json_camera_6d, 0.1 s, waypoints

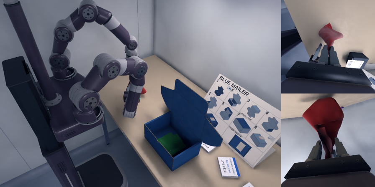R -45 -40 1287, 7 -63 77, -100 -3 7, 44. L -47 -111 1269, 2 75 66, 98 -15 14, 8. Base. Camera 951, -3 -75 -66
{"right": {"position": [-0.045, -0.040, 1.287], "rotation": [0.023, 0.777, 0.629, -0.997, -0.028, 0.071], "gripper": 0.044}, "left": {"position": [-0.047, -0.111, 1.269], "rotation": [-0.200, -0.642, 0.741, 0.980, -0.147, 0.136], "gripper": 0.008}, "base": [0.000, 0.000, 0.000]}

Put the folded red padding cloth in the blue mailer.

{"right": {"position": [-0.045, -0.040, 1.287], "rotation": [0.023, 0.780, 0.626, -0.997, -0.026, 0.070], "gripper": 0.000}, "left": {"position": [-0.047, -0.110, 1.269], "rotation": [-0.200, -0.642, 0.740, 0.980, -0.147, 0.137], "gripper": 0.004}, "base": [0.000, 0.001, 0.000]}
